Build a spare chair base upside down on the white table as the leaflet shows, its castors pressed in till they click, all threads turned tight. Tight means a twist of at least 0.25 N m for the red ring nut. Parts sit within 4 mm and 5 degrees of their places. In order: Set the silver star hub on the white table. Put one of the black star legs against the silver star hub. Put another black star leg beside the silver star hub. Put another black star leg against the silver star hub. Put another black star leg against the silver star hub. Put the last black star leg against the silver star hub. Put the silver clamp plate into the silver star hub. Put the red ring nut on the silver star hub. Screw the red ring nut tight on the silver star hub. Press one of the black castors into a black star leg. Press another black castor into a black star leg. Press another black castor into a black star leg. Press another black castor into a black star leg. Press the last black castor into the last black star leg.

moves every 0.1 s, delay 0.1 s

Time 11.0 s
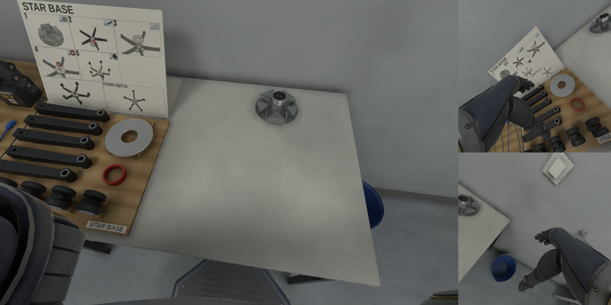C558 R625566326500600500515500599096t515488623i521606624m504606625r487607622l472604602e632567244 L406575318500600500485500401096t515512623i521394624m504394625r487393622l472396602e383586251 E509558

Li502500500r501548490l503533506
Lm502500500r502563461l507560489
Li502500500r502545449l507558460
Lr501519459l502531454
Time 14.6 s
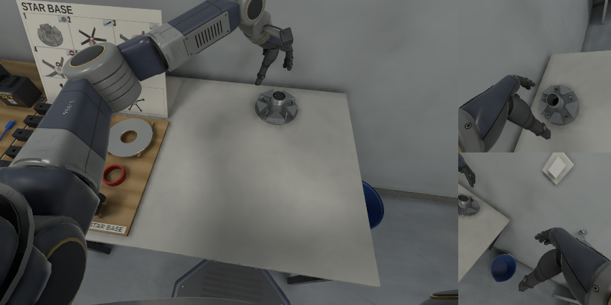C558 R624567325500600500515500599096t515488623i521606624m504606625r487607622l472604602e631567243 L535610387501600496422498437096t515512623i524395624m506394625r490460566l479461560e449567328 E509558

L515502497503502500500
L508501497
L503500498
L500500499
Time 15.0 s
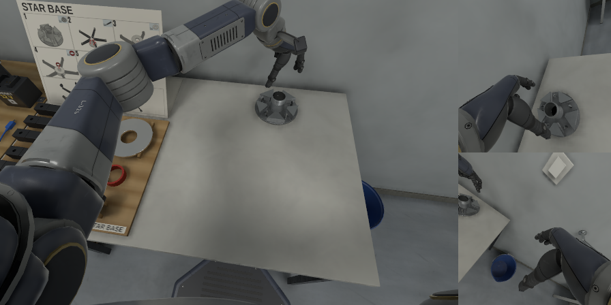C558 R624567325500600500515500599096t515488623i521606624m504606625r487607622l472604602e631567243 L541611386500600500420500439096t515512623i524395624m506394625r490460566l479461560e454567329 E509558

hold
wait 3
L498499499
L497498498
hold
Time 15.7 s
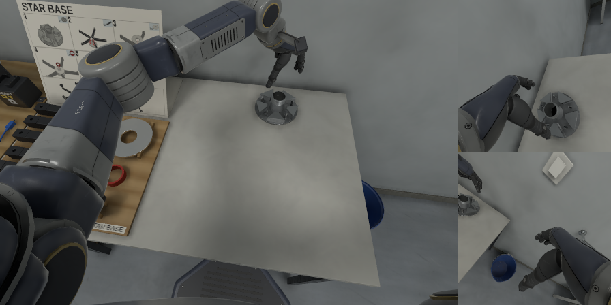C558 R624567325500600500515500599096t515488623i521606624m504606625r487607622l472604602e631567243 L541611386500600500420500439096t515512623i524395624m506394625r490460566l479461560e455567329 E509558

hold
hold
L499505499t500495501i500509501m500506500
L499511499t500488501i500515501m500512500
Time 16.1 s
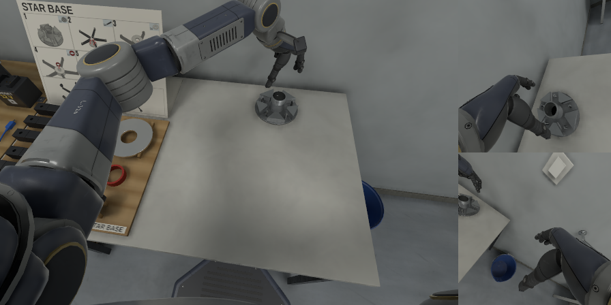C558 R624567325500600500515500599096t515488623i521606624m504606625r487607622l472604602e631567243 L541611386500600500420500439096t515512623i524395624m506394625r490460566l479461560e454567329 E509558

L499517499i500514500m500512500
L500520499t500489500i500504500m500511500
L500523499i500502500m500505500e504509499
L499524499501500500500t500495500i500503500m500501500e502508499
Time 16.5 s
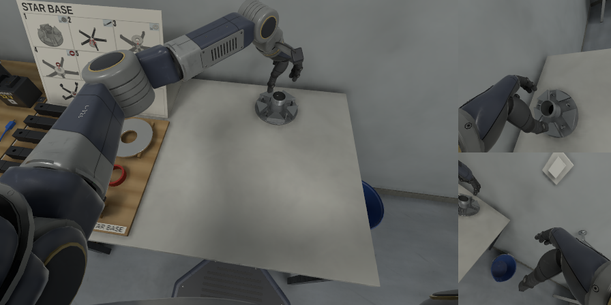C558 R624567325500600500515500599096t515488623i521606624m504606625r487607622l472604602e631567243 L541618386500600499420500439077t515500624i524410625m506407625r490460566l479461560e454571328 E509558

L499523499t500487500i499508500m500505499r500499498l500500498
L499520499t500499500i500501500m500502500r500499500l500500499
L499517499500500500500t500502500i500498500l500500501
L499514499r500500501l500500501
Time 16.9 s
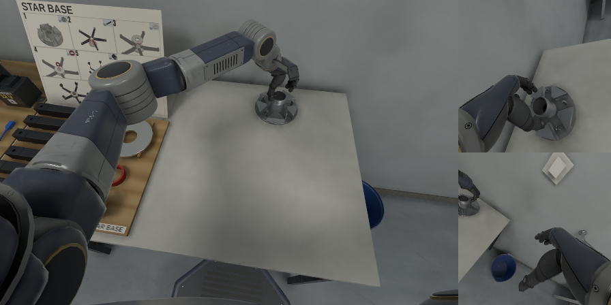C558 R624567325500600500515500599096t515488623i521606624m504606625r487607622l472604602e631567243 L541628386500600500420500439062t515490624i523414625m506412625r490460565l479461558e455575327 E509558

L499511499
L498508499
L499503499
L499500499
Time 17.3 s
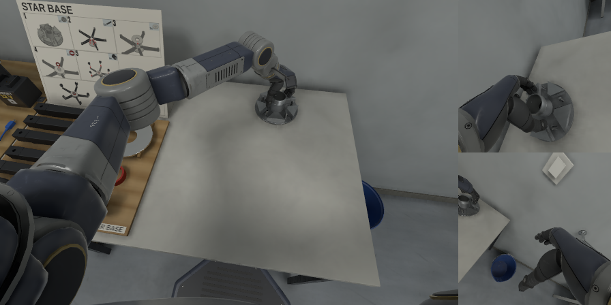C558 R624567325500600500515500599096t515488623i521606624m504606625r487607622l472604602e631567243 L541634386500600500420500439070t515495624i524411625m506411625r490460566l479461560e456578327 E509558

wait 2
Lt500491500i500509500m500508500
Lt500487500i500512500m500512500
Lt500487500i500512500m500512500
Lt500489500i500512500m500512500
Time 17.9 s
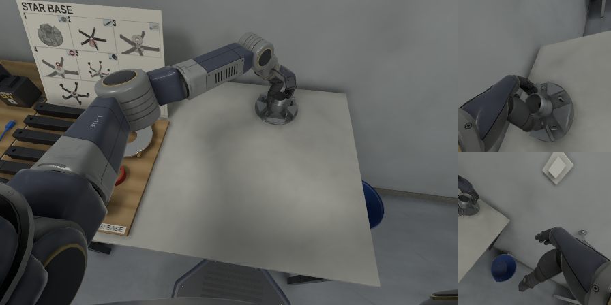C558 R624567325500600500515500599096t515488623i521606624m504606625r487607622l472604602e631567243 L541634386500600500420500439056t515489624i524418625m506417625r490460566l479461560e456578327 E509558

Lt500502500i500505500m500505500
Lt501492499m500502499r500500499l500500499
Lt502476495i499508498m500507497r500500497l500500497
Lt504461487i498516495m500514494l501500497
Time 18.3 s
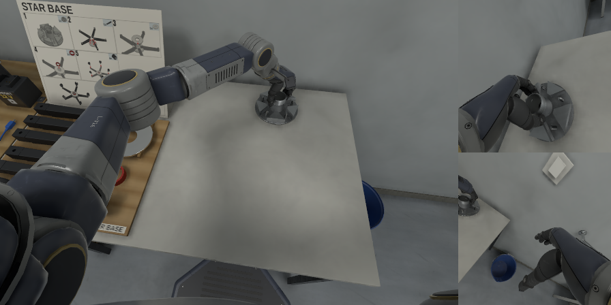C558 R624567325500600500515500599096t515488623i521606624m504606625r487607622l472604602e631567243 L541634386500600500420500439043t515484624i524426625m506426625r490460566l478461559e456578327 E509558

Lt504462487i498518495m500516494r500500497
Lt504460485i498523494m500521493r500500497l501499498
Li497524494l501499498
Lr500500497l500500498
Lm499520493r500500497l500500498
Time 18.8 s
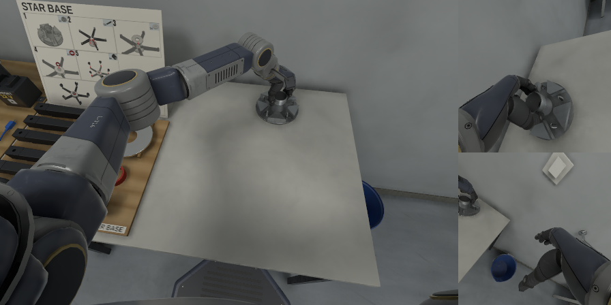C558 R624567325500600500515500599096t515488623i521606624m504606625r487607622l472604602e631567243 L541634386500600500420500439038t515480624i525426625m506427625r490460561l479460555e456578327 E509558

hold
L499498498t504460485r500499497l500499498
L498494497
L497489495
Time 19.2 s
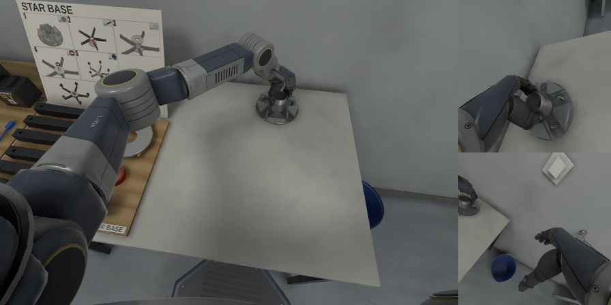C558 R624567325500600500515500599096t515488623i521606624m504606625r487607622l472604602e631567243 L541634386500600500420500439038t515480624i524426625m506427625r490460559l479460553e456578327 E509558

L495486490r499499499l500499499
L491488482500498500500
L488490475500495500500m500516494l500499499e478495501
L486492471500493500500r500499499e476494500
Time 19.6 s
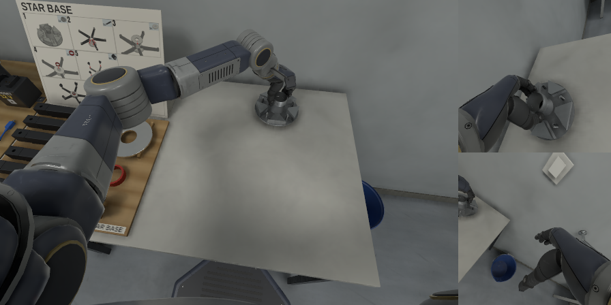C558 R624567325500600500515500599096t515488623i521606624m504606625r487607622l472604602e631567243 L539630380500600500422500438037t514480624i524426626m505430624r490458557l478459552e447576327 E509558

L485496467500490500500e476496498
L484498464500487500500e479499497
L483498463499486500500e482500497
L483498463499486500500e486502497
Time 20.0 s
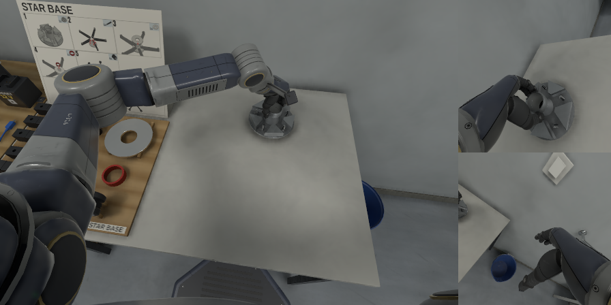C558 R624567325500600500515500599096t515488623i521606624m504606625r487607622l472604602e631567243 L533629367500600501431500427037t514480624i524426626m505430624r490458556l478458551e439575326 E509558

L484498465500486500500e490503497
L486498467500487500500e492505497
L486498470499488500500e496504498
L487499472499489500500e498502499
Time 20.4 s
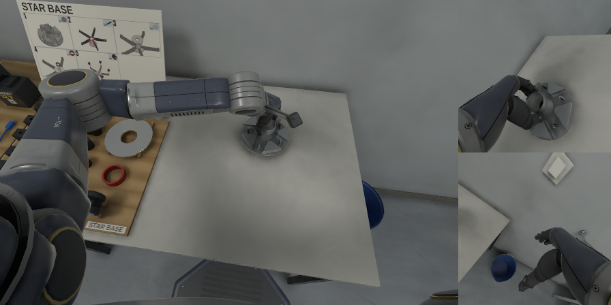C558 R624567325500600500515500599096t515488623i521606624m504606625r487607622l472604602e631567243 L527629352500600501448501415037t514480624i524426626m505430624r490458556l478458551e433577324 E509558

L488499474499490501500
L489499475499492501500
L490500477500494500500
L491501480500495500500
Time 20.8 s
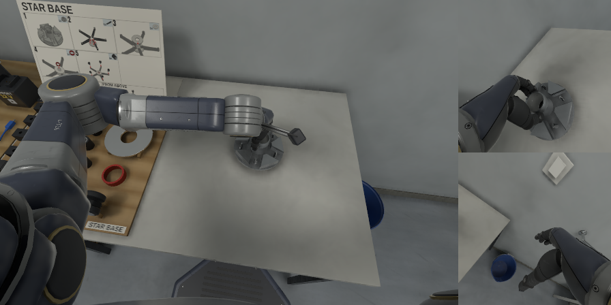C558 R624567325500600500515500599096t515488623i521606624m504606625r487607622l472604602e631567243 L522629340500600500461500408037t514480624i524426626m505430624r490458556l478458551e433579324 E509558

L492502483
L493503485500499501500
L494504489500499500500e499501499
L496506492
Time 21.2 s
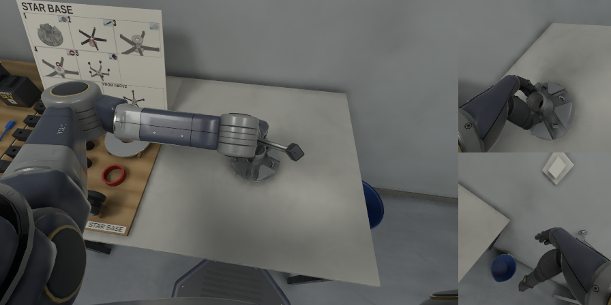C558 R624567325500600500515500599096t515488623i521606624m504606625r487607622l472604602e631567243 L519631333500600501466500406037t514480624i524426626m505430624r490458556l478458551e432581323 E509558

L497506496
L499505498
L499502499
hold
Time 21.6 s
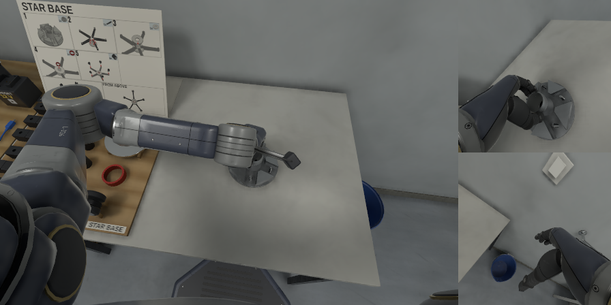C558 R624567325500600500515500599096t515488623i521606624m504606625r487607622l472604602e631567243 L518634331500600500467500406037t514480624i524426626m505430624r490458556l478458551e431583322 E509558

Lt506460485i497525493
hold
L499498499
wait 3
L499500499t504465488i498521494m500513496
Lt502485497i499509498m500506498
Lt500501500i500499500m500499500
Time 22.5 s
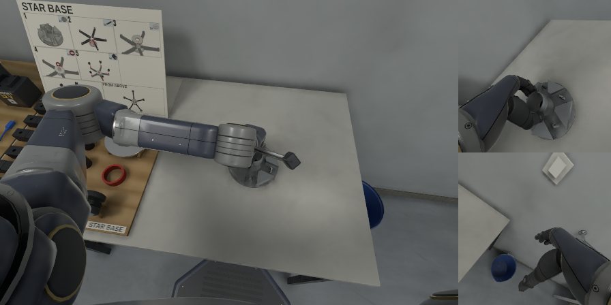C558 R624567325500600500515500599096t515488623i521606624m504606625r487607622l472604602e631567243 L518634331500600500466500406037t515480624i524426626m505430625r490458556l478458551e431583322 E509558

Lt500502500i499498500m500498500
Lt500503500i499497500m500497500
Lt500503500i500496500m500496500
Lt500510500i500490500m500489500r500500503l501502502
